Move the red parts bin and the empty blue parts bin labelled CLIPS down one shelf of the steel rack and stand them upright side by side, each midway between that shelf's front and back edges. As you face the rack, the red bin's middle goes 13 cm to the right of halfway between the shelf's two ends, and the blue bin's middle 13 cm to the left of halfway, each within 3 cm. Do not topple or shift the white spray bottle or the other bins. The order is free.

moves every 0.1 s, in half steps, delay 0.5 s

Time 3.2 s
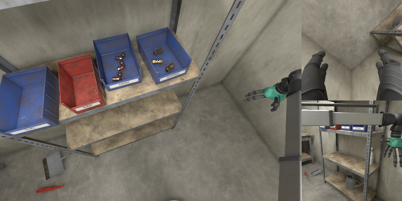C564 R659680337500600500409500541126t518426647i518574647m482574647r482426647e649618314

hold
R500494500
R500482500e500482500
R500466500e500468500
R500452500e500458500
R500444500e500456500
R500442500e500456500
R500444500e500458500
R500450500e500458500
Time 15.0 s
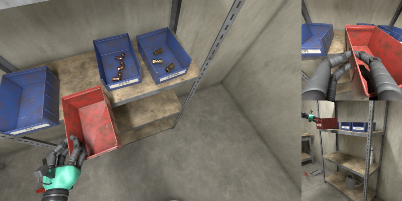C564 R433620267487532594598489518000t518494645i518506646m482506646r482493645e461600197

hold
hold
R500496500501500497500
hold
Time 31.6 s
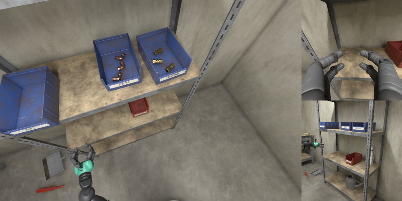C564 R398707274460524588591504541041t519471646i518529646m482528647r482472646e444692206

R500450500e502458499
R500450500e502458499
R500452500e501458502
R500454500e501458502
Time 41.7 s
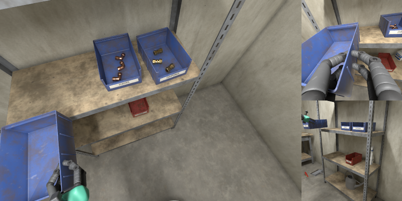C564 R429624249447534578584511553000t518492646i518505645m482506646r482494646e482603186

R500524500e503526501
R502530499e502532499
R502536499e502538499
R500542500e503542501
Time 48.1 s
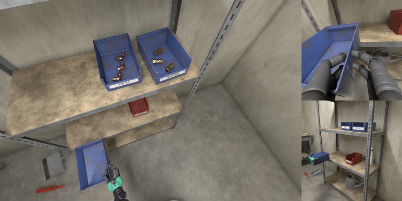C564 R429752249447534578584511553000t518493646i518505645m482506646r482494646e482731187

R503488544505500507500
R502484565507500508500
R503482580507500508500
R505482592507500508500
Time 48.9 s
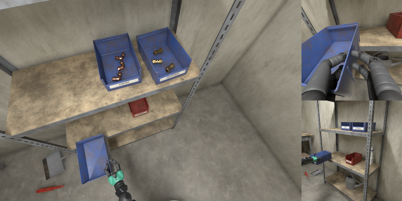C564 R429750260446530578584512553000t518493646i518505645m482506646r482494646e482731194

R507490602
R506492600
R506492600
R504494600
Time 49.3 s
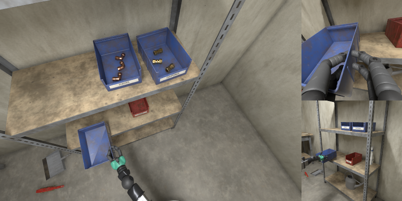C564 R430748282444526579583513554000t518493646i518505646m482506646r482494646e482732212

R504494600
R505494598
R506496593499500503500
R505500585
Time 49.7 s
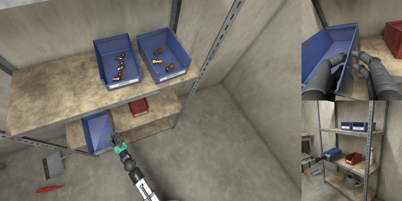C564 R431747304444524579583513555000t518493646i518505646m482506646r482494646e481732233

R504502577496500501500
R502506565494500500500
R502512552491500499500
R500516536491500499500
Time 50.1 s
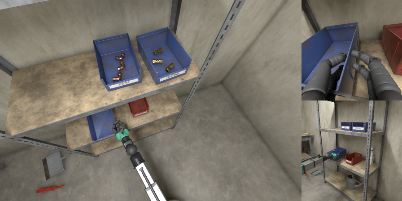C564 R433747326444525579583513555000t518493646i518505646m482506646r482494646e481732254

R499516522489500498500
R501512510491500499500
R501508504494500500500
Rt500529479i499469480r499534476
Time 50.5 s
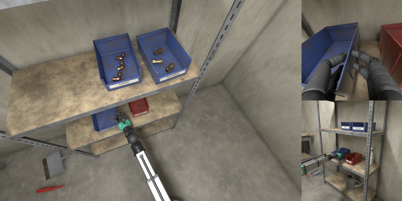C564 R434750343444529578583514554000t518493646i518505646m482506646r482494646e480732272

hold
R499498498
hold
R500500500
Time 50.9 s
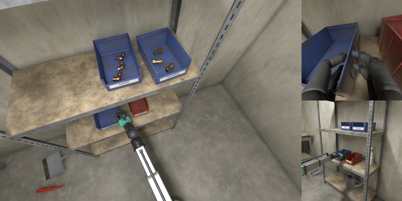C564 R434754347445537575583515553000t518493646i518505646m482506646r482494646e480731279

hold
Ri499469479m499467480r499534476
hold
R498500501499500498500t500526483i499473483m499471484r499530481
Rt500512494i500488494m500487494r500514493
Rt500499500i500501500m500500501r500500501
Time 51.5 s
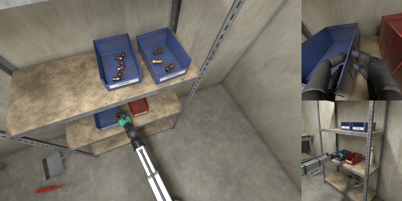C564 R434754347445537575583516553000t519493646i518505646m482506646r482494646e480732279

R500500500t500498500i500502500m500502500r500499500
Rt500498500i500503500m500503500r500498500
R500498500501500502500t500497499i500504500m500503499r500497499
Rt500490500i500513500m500512500r500489499
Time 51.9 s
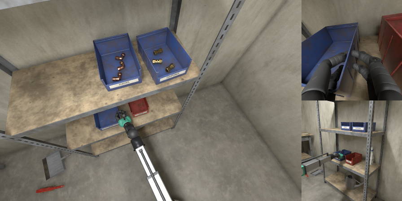C564 R434754347446538575584515553000t519493646i518506646m482506646r482494646e479731280

Rt500490500r500489500
R500500500t500494501i500509501m500509501
Rr500496501
Rt500498500i500504500m500504500r500496500
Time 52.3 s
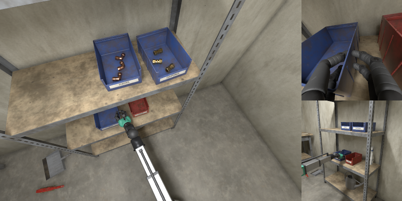C564 R434755347446538575584516553002t519489646i518508646m482509646r482491647e479731279

R500494494504502499500t500491500i500509500m500509500r500491500
R499486485512504498500
R504478471518506496500
R510472456521508494500
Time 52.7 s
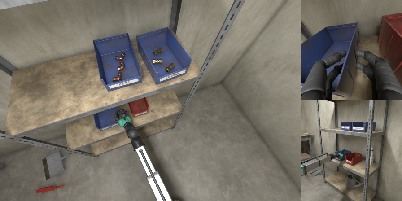C564 R434754347446538575583516553023t519480647i518519646m482519646r482480646e479731279

R519468434521506499500
R528472418516504503500
R536480404511502502500
R539488401507502502500t500498500i500503500m500503500r500498500
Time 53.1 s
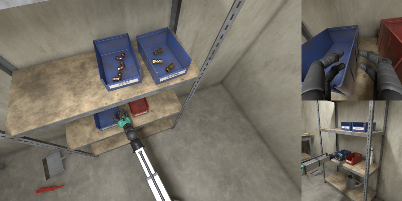C564 R434752345448534578585512552038t519472647i518527647m482527647r482473646e479731277

R540494403t500489500i500511500m500511500r500489500
R535498409i500511500m500511500r500489500
R529500426i500509500m500509500
R523500445500502500500
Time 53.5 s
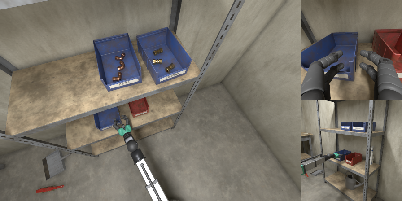C564 R439746330451524584587504549041t519471647i518528647m482529647r482471646e481731260

R513500470r500498500
hold
R500502500
hold
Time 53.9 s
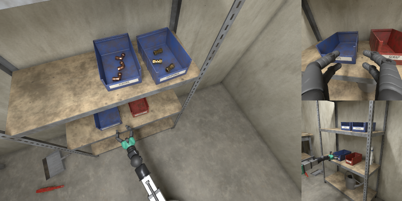C564 R447744309452522585587504549059t519462647i518537647m482537647r482462646e490731238

hold
hold
hold
hold
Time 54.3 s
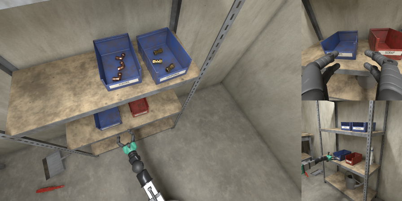C564 R449744303452522585588504548063t519460647i518540647m482540647r482460646e493731230

hold
hold
hold
hold
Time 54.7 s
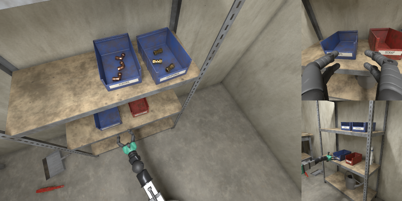C564 R450745303453522585588504548063t519460647i518540647m482540647r482460646e493731230

hold
hold
hold
hold
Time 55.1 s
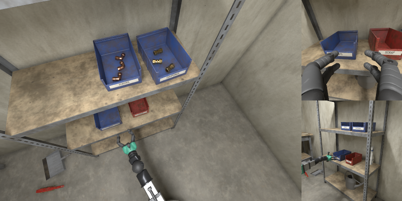C564 R450745303453522585588504548063t519460647i518540647m482540647r482460646e493731230

done
